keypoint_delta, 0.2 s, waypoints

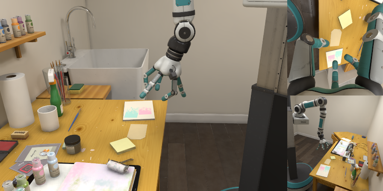R 41 376 927, -38 92 5, -56 -28 78, 57, tips 0 -38 141, 111 -36 131, 21 29 137, -21 29 137, -111 -36 131. Camera 572, -1 38 92, 100 3 0

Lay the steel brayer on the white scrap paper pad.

R478516474507500501500504484t500501497i503499497m501501501r499501501l497499497
